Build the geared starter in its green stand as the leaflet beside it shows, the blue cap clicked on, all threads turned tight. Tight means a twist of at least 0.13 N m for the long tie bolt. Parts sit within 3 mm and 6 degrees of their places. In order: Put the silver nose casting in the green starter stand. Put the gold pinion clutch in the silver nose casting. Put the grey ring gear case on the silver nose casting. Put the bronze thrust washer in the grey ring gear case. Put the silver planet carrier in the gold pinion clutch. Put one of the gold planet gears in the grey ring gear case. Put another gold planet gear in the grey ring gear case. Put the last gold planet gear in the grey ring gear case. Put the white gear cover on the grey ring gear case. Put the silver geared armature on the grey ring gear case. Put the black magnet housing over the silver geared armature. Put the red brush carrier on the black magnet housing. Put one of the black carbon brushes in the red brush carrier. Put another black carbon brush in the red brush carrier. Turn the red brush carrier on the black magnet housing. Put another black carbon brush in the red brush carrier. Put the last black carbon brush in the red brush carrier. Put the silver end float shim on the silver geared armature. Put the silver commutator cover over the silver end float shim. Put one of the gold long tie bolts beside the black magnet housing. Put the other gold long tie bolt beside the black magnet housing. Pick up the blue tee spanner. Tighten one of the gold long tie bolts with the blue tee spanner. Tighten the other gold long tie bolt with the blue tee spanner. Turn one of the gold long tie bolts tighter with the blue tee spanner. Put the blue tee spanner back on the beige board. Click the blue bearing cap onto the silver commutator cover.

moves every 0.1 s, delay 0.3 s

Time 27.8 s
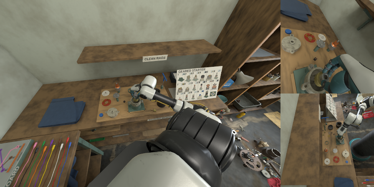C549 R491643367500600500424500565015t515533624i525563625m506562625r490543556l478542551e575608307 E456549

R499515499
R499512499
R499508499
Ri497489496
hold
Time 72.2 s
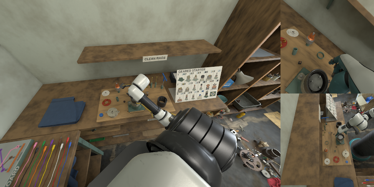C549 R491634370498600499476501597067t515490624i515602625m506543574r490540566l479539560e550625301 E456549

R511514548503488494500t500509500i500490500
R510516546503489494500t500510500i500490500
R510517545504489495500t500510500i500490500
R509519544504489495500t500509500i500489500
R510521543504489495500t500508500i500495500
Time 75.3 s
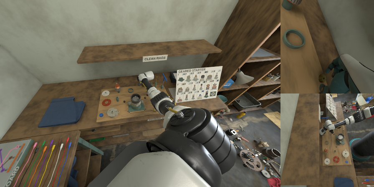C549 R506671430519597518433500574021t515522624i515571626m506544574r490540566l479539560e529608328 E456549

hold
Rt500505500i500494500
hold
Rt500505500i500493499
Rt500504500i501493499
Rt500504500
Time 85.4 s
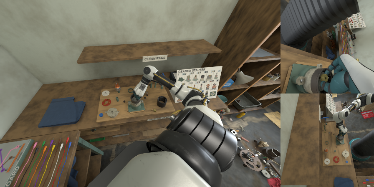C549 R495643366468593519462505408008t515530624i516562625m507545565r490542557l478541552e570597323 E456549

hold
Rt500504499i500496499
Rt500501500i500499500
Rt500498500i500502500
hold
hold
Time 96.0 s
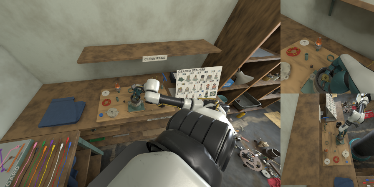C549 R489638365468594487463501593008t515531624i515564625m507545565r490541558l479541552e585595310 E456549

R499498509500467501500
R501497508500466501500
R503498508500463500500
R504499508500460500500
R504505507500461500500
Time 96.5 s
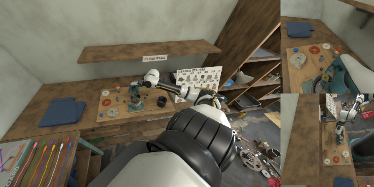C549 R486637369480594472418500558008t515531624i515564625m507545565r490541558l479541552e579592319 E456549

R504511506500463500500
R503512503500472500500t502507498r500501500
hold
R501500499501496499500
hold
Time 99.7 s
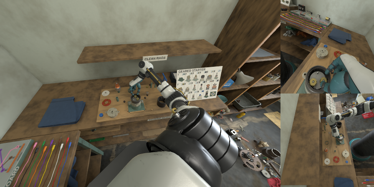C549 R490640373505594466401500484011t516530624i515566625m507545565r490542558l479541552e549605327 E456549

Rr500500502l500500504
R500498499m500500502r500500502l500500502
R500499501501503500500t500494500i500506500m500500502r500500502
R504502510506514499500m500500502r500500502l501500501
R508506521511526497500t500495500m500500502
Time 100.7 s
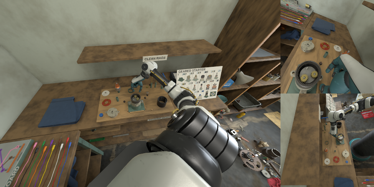C549 R493641383500598479402504521020t515522624i515571625m506544573r491540565l479539560e560602325 E456549

R519521540512534491500
R520523540511531491500
R521523540509529491500
R522523538508526491500
R523524537507525491500
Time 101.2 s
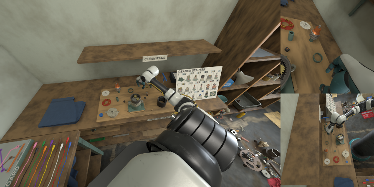C549 R503651405507600501435504576020t515522624i515571625m506543574r491540566l479539560e557610319 E456549

R522524536506524491500
R520522533506522491500
R513514522504515494500
R505505508
R501499500
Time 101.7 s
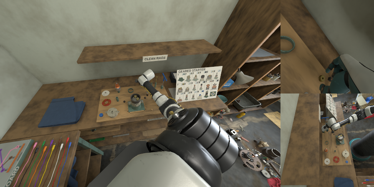C549 R515663424522597505473501596020t515522624i515571625m506543574r491540566l479539560e537613322 E456549

R500498498501500499500
hold
hold
R500508498
R501517497
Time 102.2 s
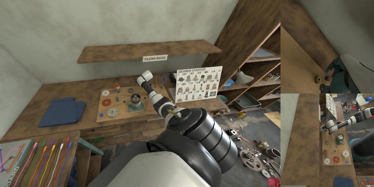C549 R516665427525597506478500598020t515522624i515571625m506543574r491540566l479539560e533613323 E456549

R501519496
R500512497
R500505498
hold
hold
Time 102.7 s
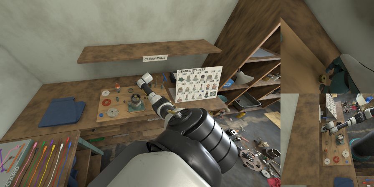C549 R517672426525597506478500598020t515522624i515571625m506543574r491540566l479539560e531613323 E456549

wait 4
R501497498
hold
hold
R500498499
hold
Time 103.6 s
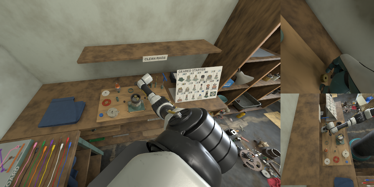C549 R517672426525597506478500598020t515522624i515571625m506543574r491540566l479539560e531613323 E456549

Rt500505500i500495500
hold
Ri500495500
Rt500504500i500495500
Ri500495500
Rt500504500i500495500
Rt500504500i500499500
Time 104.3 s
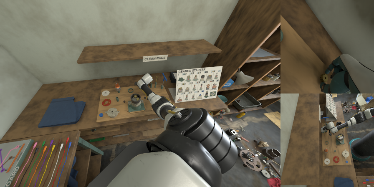C549 R517672426525597506478500598013t515527624i515567625m506543574r491540566l479539560e531613323 E456549

Rt500502500i501496499
Rt500506498i501492497m500500498r499500498l500500498
Rm500500497r500500497
R498491496t501508498i501492498m500500497r500500497l500500497
R494478493500499500500m500500497r500500497
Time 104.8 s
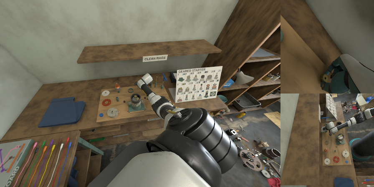C549 R517672426525597506478500598009t515530625i515563626m506543574r491540566l479539560e531613323 E456549

R486467486501496500500m500500497r500500497l501500498
R476462477500493500500m500500497r500500497l501501498
R469463469500492500500
R466463467500491500500m500500497r500501498l500500498
R467466464500491500500
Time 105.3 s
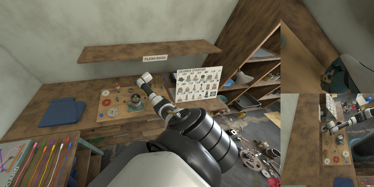C549 R513664422525597507475499597008t515530624i515562625m507544569r490540561l479540556e536616319 E456549

R469468461499490500500m500500497l500501498
R473471457499490500500m500501498r499501499
R476474452499490500500
R480479448499490500500
R484483445499490500500
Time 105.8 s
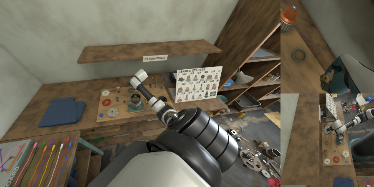C549 R498647405524597511460499592008t515530624i515562625m507544565r491541558l479541553e538621312 E456549

R487486444500491500500
R489488443500491500500
R490495448499492499500
R492507458499493499500
R495512473499496500500
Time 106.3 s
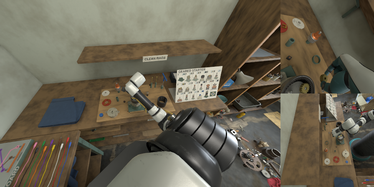C549 R489638380521597515445499584009t515530624i515562625m507545564r490541558l479541552e540629298 E456549

R498508487
hold
hold
hold
hold
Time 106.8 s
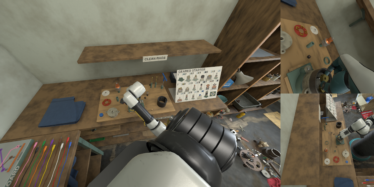C549 R487641365520597516439499579009t515530624i515562625m507545564r490541558l479541552e538633287 E456549

hold
R498499499
R497499499
hold
hold
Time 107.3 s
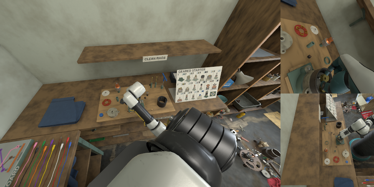C549 R487641365520597516439500579009t515530624i515562625m507545564r490541558l479541552e538633287 E456549

hold
R499500500500499499500
R498501500500499498500
R498503500
R498504500
R499506499
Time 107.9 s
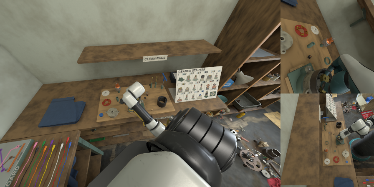C549 R487641365521596516438500579009t515530624i515562625m507545564r490541558l479541552e536633287 E456549

R499505499
hold
R499500499
hold
hold
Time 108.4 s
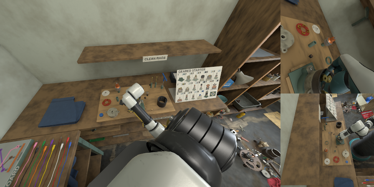C549 R486644365522596516438501579009t515530624i515562625m507545564r490541558l479541552e536633285 E456549

hold
Rt501504499i501496499
Rt501500500i500499500
Rt500498500i500502500
Rt500498500i500502500
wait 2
R500495499
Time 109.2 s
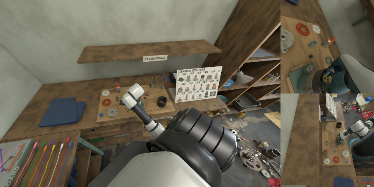C549 R486644365522596516438501579010t516529624i515563626m507545564r490541558l479541552e536633285 E456549

R500488499t500498500
R499482499t499500500i500501500m500500502r500500502l500499501
R499480499r500498503l500498503
R499484499t500501500m500497505r500498504l501498503
Ri499501500m500498505r500498503l501498503
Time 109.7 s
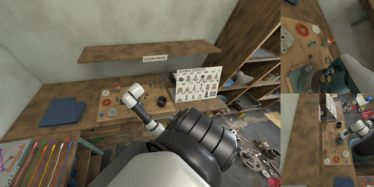C549 R486642365522596516438501579012t515527624i516564626m507545564r490541558l479541552e536633286 E456549

Rm500500503r500500502l501499503
Rm500500502r500500502
R499498499m499500502r500500502
Rr500500502l500500501 B501500501
Rm500500502 B505501510
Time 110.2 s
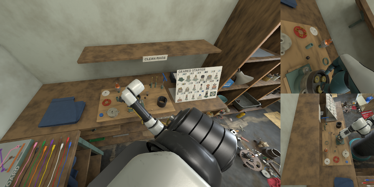C549 R486637365522596516438501579012t515528624i515566626m507543570r490539563l479538557e534632289 E456549

Rr500501501l500501501 B512501527
Rm500501502r500501501 B519502545
Rl500501501 B525504558
B527504562
B525504558
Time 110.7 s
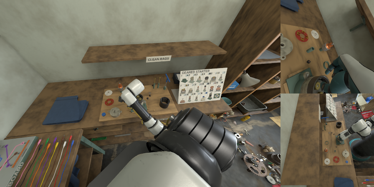C549 R486636366521596516438500579012t515528624i515566626m507542573r490540565l479539559e534633289 E456549

B519503545
B512502527
hold
hold
hold
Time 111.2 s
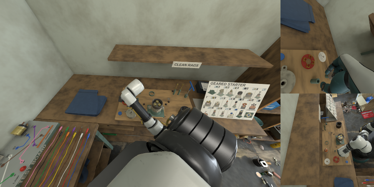C549 R487637365522596516438501579012t515528624i515566626m506543574r490540566l478539560e535632287 E456549

hold
hold
hold
hold
hold
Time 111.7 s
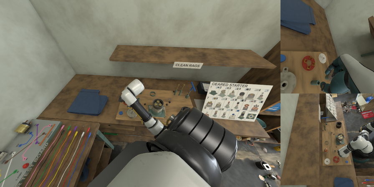C549 R486637365522596516438501579012t515528624i515566626m506543574r490540566l478539560e533632289 E456549

hold
hold
Rt500497501i500504501
Rt499485502i499517502
Rt500472501i500530500
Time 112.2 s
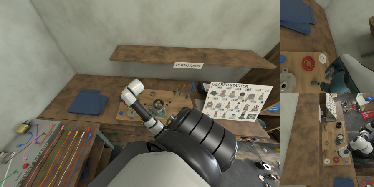C549 R486637365522596516438501579012t515528624i515566626m506543574r490540566l478539560e534632289 E456549

Rt500467498i500532497
Rt501475497i501522496
hold
hold
hold
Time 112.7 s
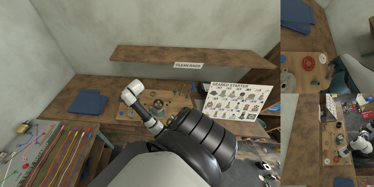C549 R486637365522596516438501579065t515493624i515603625m506543574r490540566l478539560e534632289 E456549

R493510517499502503500t500508501i500496501
R487522535497504505500t500516501i500488502
R484529546496505506500t500514499i500487502
R484529546496505507500t500511494i500487495
R484528545496505507500t500511486i500489490
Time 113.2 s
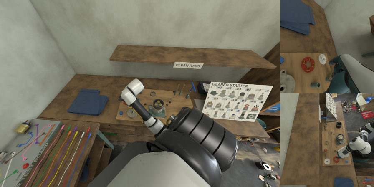C549 R485639370520597515440500580065t515493624i515603625m506543574r490540566l478539560e534632291 E456549

R484528545497505507500t501510485i501488483
R484528545497505507500t501510488i501490487
R485528544497506508500t500505495i500495493
R485526543497505507500i500497498
R486524540498505506500t500502499
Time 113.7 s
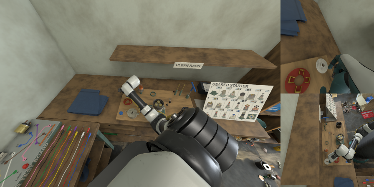C549 R476656394509599505447501585029t517516608i516577609m506543574r490540566l478539560e527625306 E456549

R490517528499503505500t500501500
R495507512500502503500t500503499i500496499
Rt500499500i500499500
Rt500502499i500497499
Rt501500500i500501500
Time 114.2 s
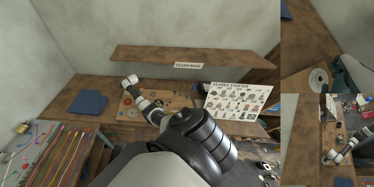C549 R470667410500600499453501588024t516519607i516575607m506543574r490540566l478539560e517618316 E456549

hold
Rt500499501i500501501
R500498499
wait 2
R500510497
R500521496
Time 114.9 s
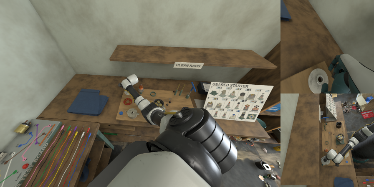C549 R470667410500600500453500588023t517520607i517573608m506543574r490540566l478539560e516617316 E456549

R500525496
R500518498
R500509499
hold
hold
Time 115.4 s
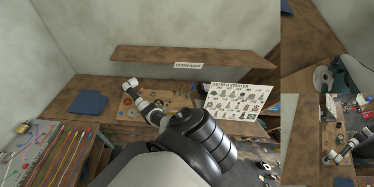C549 R470676409500600500453500588023t517520607i517573608m506543574r490540566l478539560e514618316 E456549

hold
hold
Ri500501500
hold
R501498498i499501500
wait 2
R500498499
hold
Rt501506499i501495500
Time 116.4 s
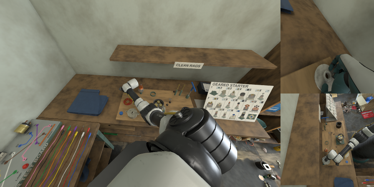C549 R470677409500600500453500588023t517520607i516574607m506543574r490540566l478539560e515618316 E456549

hold
Ri500495500
Rt500502500i500495500
Ri501495500
Rt500501500i501495500
Rt500499500i500499500
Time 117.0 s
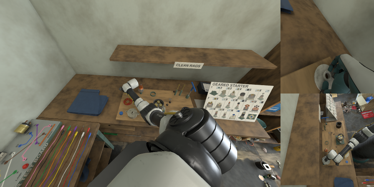C549 R470677409500600500453500588015t517526606i517569608m506543574r490540566l478539560e514618316 E456549

Rt500502499i500498499m500500499r500500499l501500499
Rt500505498i500496497m500500497r500500497l501500497
hold
R500489499t500506499i501493498m500500497r500500497l501500497
R500474499m500500497r500500497
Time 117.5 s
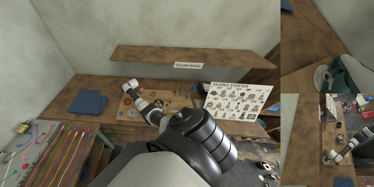C549 R470677409500600500453500588013t517527606i517565607m506543573r490540565l479539558e514618316 E456549

R500459499m500500497l500500498
R500452498t500506497m500500497r500500497l500500498
R500449498
R500448499m500500497r500501497l500501498
R500448499
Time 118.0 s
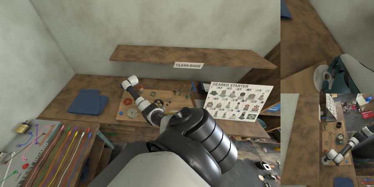C549 R470666409500600501453499588012t517527607i517565608m506543568r490540561l479539555e516618316 E456549

R499448499
R499459499t500505498m500501498r499501498l500501498
R500478499
hold
Rm500501499r500502499
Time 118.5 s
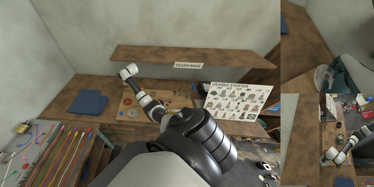C549 R470641409500600501453499588011t518528606i517565608m506543565r490541558l479540552e518615320 E456549

hold
B499500499
B494497490
B483493473
B471488455
B461485442
